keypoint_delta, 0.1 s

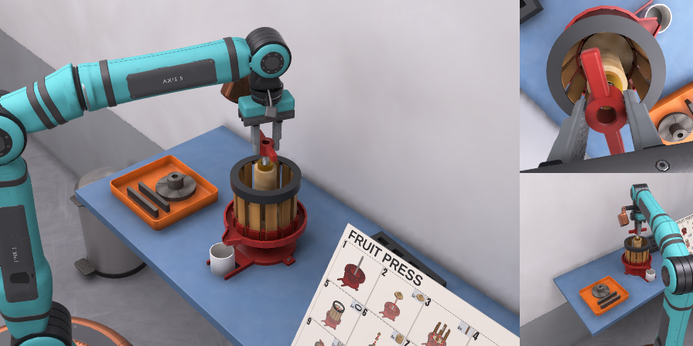R 12 880 1320, -1 100 0, -95 0 -32, 34. Camera 1165, 0 59 81, 100 0 0

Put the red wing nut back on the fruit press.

R500501500490501496509501503
